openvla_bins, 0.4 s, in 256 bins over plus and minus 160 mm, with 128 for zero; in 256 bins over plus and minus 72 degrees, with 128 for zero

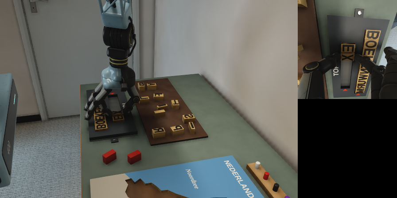R -113 41 932, -8 87 48, -97 5 -24, 36, tips 0 -31 175, 30 106 170, 0 29 178, -30 107 170. Camera 536, 1 -87 -50

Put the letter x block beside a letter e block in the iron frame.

127 130 128 130 131 123 36 128 128 128 128 128 128 128 128 128 128 128 128
